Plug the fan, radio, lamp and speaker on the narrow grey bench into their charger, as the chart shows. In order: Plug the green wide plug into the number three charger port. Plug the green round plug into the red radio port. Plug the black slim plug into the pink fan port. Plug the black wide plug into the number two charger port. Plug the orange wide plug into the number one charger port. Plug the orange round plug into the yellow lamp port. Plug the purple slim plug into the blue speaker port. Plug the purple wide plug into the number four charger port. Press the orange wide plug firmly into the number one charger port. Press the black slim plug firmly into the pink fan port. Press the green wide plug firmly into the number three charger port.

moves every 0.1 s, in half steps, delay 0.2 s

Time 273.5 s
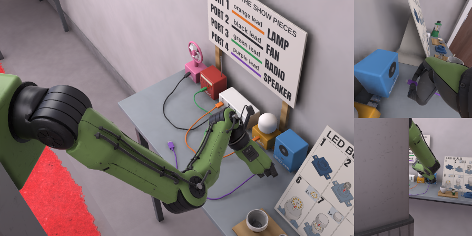C548 R551777442536591523550502414002t518535606i518558609m506545563r490543556e489721389

R510500507500498500500
R506500506
R503500502500500500500
R502500501t502521486i505479484
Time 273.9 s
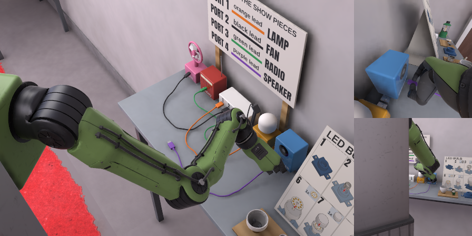C548 R555778444534591525554502416002t518535606i518558609m506545563r490543556e489720391

hold
hold
hold
R501498503
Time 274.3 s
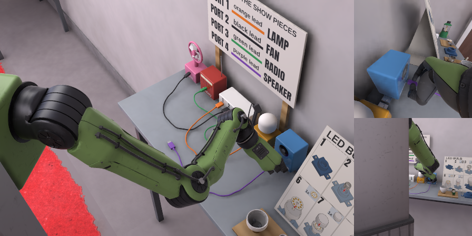C548 R556778445534591525554503416002t517535606i518558609m506545563r490543556e489720391

R501498506499500502500
hold
R502500504
R504498505
